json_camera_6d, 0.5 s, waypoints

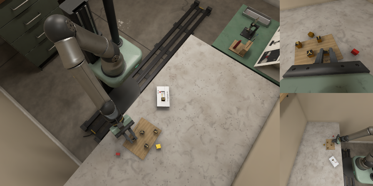R -35 234 864, 53 76 36, -74 63 -23, 19. Camera 1790, 0 -35 -94
{"arm": {"position": [-0.035, 0.234, 0.864], "rotation": [0.407, 0.146, -0.901, -0.741, 0.629, -0.233], "gripper": 0.019}}

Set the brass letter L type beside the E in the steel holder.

{"arm": {"position": [-0.026, 0.217, 0.848], "rotation": [0.429, 0.215, -0.877, -0.766, 0.601, -0.227], "gripper": 0.000}}
